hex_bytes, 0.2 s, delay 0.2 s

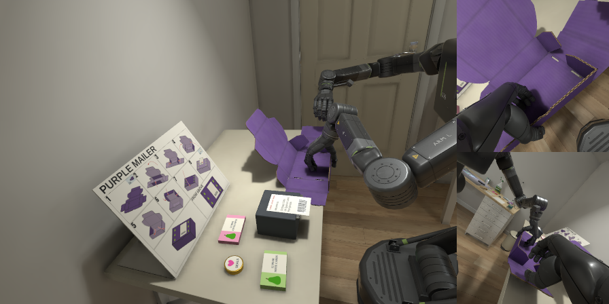R 373 447 1078, -16 89 -42, -34 -45 -83, 24, tips 14 28 124, 21 67 125, 4 67 125, -12 68 122, -28 70 109. L 287 537 846, 22 97 -9, 84 -23 -48, 54, tips 15 -11 124, 21 -81 125, 4 -80 125, -12 -75 122, -28 -77 109. Base. Camera 1382, -7 45 89, 99 14 0

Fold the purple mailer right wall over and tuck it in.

7BA6D38E3778803806BD280080080080080080080080080080080080080080080080080080080080080074B800800800800800800800800800800800800800800800800800800
